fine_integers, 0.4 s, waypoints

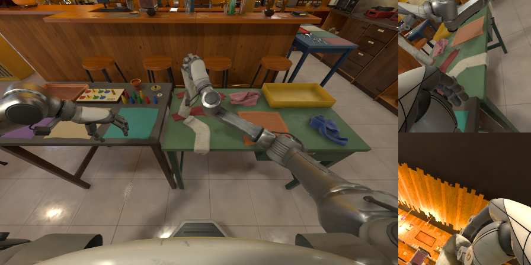R 761 54 1141, 89 37 -26, 24 10 97, 0, tips 19 49 131, 24 63 135, 6 61 134, -11 59 131. L 461 343 1000, 0 0 -100, -50 87 0, 69, tips 12 -8 134, 25 -94 135, 7 -93 135, -11 -94 131. Base. Head 0 50. Camera 132 2 1416, 64 0 -77, 0 -100 0
76106,5407,114061,11465,17138,13149,0,1860,4946,13146,2418,6319,13466,628,6128,13359,-1096,5924,13108,46107,34257,99975,-8045,30335,13,6924,1161,-809,13407,2502,-9370,13549,658,-9336,13545,-1146,-9422,13139,0,0,0,-16,8715

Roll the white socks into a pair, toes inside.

73692,4128,112122,11454,17126,13153,0,1855,5711,12841,2305,5557,13180,621,5981,13308,-1099,5996,13110,46095,34270,99981,-8047,30331,17,6932,1143,-774,13396,2499,-9407,13547,653,-9326,13547,-1141,-9465,13133,-9,-3,0,-11,8715
